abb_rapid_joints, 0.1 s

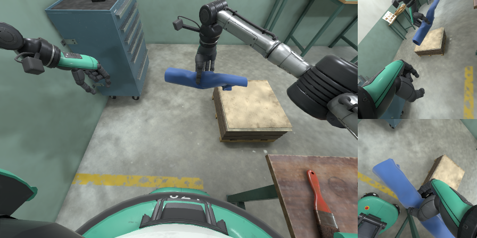R joints 80 14 -70 61 68 -96 44, 552 -47 153, -57 1 -82, 82 -2 -57, 24, tips 21 19 124, 20 61 127, 3 55 126, -12 54 122, -28 51 110. L joints 30 84 -25 114 99 -58 -23, 444 304 193, -1 0 -100, -70 72 0, 20, tips 15 -22 124, 16 -72 125, 6 -43 74, -10 -41 66, -21 -39 60. Torso joints 284. Base. Head 4 52. Camera 111 5 526, 55 4 -83, 6 -100 -1
T_ROB_R: MoveAbsJ [80.4,13.9,-69.7,60.7,67.8,-95.7,44.1], vmax, fine, tool0;
T_ROB_R: g_MoveTo 23.8;
T_ROB_R: Set_thumb [21.0,19.4,124.5];
T_ROB_R: Set_index [20.2,61.5,126.7];
T_ROB_R: Set_middle [3.4,55.1,126.2];
T_ROB_R: Set_ring [-12.4,54.0,121.6];
T_ROB_R: Set_little [-28.5,51.5,109.5];
T_ROB_L: MoveAbsJ [30.1,83.8,-25.0,114.0,99.0,-58.2,-22.9], vmax, fine, tool0;
T_ROB_L: g_MoveTo 20.5;
T_ROB_L: Set_thumb [14.6,-22.1,123.8];
T_ROB_L: Set_index [15.6,-71.7,125.2];
T_ROB_L: Set_middle [6.0,-43.5,74.1];
T_ROB_L: Set_ring [-9.9,-40.6,66.0];
T_ROB_L: Set_little [-21.4,-39.1,59.7];
Set_torso [284.2];
Set_base [0.0,0.0,0.0];
Set_head [3.6,51.8];

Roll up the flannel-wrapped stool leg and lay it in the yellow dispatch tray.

T_ROB_R: MoveAbsJ [80.5,13.8,-69.7,60.4,67.8,-95.6,43.9], vmax, fine, tool0;
T_ROB_R: g_MoveTo 9.2;
T_ROB_R: Set_thumb [18.3,53.8,114.2];
T_ROB_R: Set_index [19.8,39.7,118.7];
T_ROB_R: Set_middle [4.5,45.0,121.5];
T_ROB_R: Set_ring [-11.9,50.6,120.2];
T_ROB_R: Set_little [-27.4,49.5,108.8];
T_ROB_L: MoveAbsJ [30.2,83.5,-25.1,113.9,98.8,-58.5,-22.8], vmax, fine, tool0;
T_ROB_L: g_MoveTo 20.4;
T_ROB_L: Set_thumb [14.6,-22.2,123.9];
T_ROB_L: Set_index [15.2,-71.2,125.1];
T_ROB_L: Set_middle [5.9,-43.6,74.1];
T_ROB_L: Set_ring [-9.9,-40.7,66.2];
T_ROB_L: Set_little [-20.7,-39.4,58.9];
Set_base [1.3,0.0,0.0];
